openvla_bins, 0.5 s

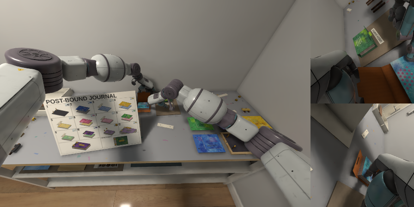R 9 18 761, 13 37 92, -98 -7 16, 84, tips 21 -13 152, 20 127 153, 9 54 93. L -78 -78 884, -18 63 75, -96 4 -26, 33, tips 24 -21 138, 24 -95 139, 8 -54 93. Base. Head 5 43. Camera 571, 0 -73 -68

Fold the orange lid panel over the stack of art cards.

128 128 128 128 128 128 184 128 128 128 129 130 128 128 128 128 125 140 102 100 100 105 71 128 128 128 128 128 128 128 128 128 128 128 128 128 128
